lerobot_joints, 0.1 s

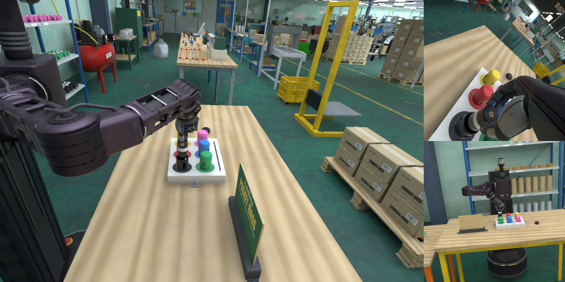R joints 97 58 -92 104 114 -61 -34, 470 -144 991, 0 0 -100, 25 97 0, 23, tips 12 20 105, 20 55 105, 5 55 105, -8 34 48, -18 35 43. Torso joints 621. Base. Camera 368 -772 1343, 26 84 -48, 96 -26 7
{"j1.pos": 97.1, "j2.pos": 57.9, "j3.pos": -92.0, "j4.pos": 104.4, "j5.pos": 113.9, "j6.pos": -61.0, "j7.pos": -33.6, "grip.pos": 29, "thumb_x.pos": 12.5, "thumb_y.pos": 19.5, "thumb_z.pos": 104.6, "index_x.pos": 20.4, "index_y.pos": 55.0, "index_z.pos": 105.3, "middle_x.pos": 5.2, "middle_y.pos": 55.3, "middle_z.pos": 105.2, "ring_x.pos": -8.0, "ring_y.pos": 34.4, "ring_z.pos": 48.0, "little_x.pos": -18.1, "little_y.pos": 34.7, "little_z.pos": 43.2, "t1.pos": 620.5, "forward.pos": 0.0, "left.pos": 0.0, "turn_left.pos": 0.0}

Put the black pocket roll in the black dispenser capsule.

{"j1.pos": 96.3, "j2.pos": 58.1, "j3.pos": -93.9, "j4.pos": 104.9, "j5.pos": 113.2, "j6.pos": -58.7, "j7.pos": -34.4, "grip.pos": 11, "thumb_x.pos": 13.7, "thumb_y.pos": 35.5, "thumb_z.pos": 100.6, "index_x.pos": 18.9, "index_y.pos": 46.5, "index_z.pos": 103.6, "middle_x.pos": 4.9, "middle_y.pos": 47.7, "middle_z.pos": 102.4, "ring_x.pos": -9.0, "ring_y.pos": 35.4, "ring_z.pos": 47.0, "little_x.pos": -17.7, "little_y.pos": 34.0, "little_z.pos": 43.7, "t1.pos": 623.4, "forward.pos": 0.2, "left.pos": 0.2, "turn_left.pos": 0.0}
